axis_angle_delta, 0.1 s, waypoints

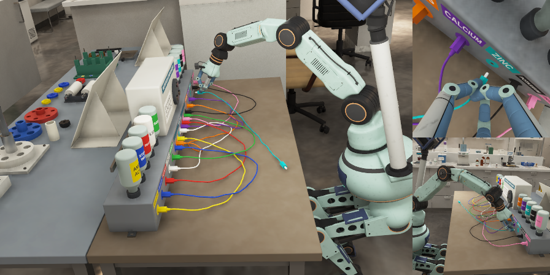R 636 -322 61, 50 0 -86, 15 -99 9, 5, tips 0 -6 146, -11 -6 127, -6 12 149. Base. Camera 381 1470 767, 12 -87 -47, -99 -9 -9

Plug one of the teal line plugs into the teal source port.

position: 0.3 0.0 -0.2; rotation: -0.63 -0.77 -0.03 0.4; gripper: 0.0; thumb: 0.0 1.2 -0.6; index: 0.0 0.0 0.0; middle: 1.0 -1.5 -0.8
base: 0.0 0.0 0.0
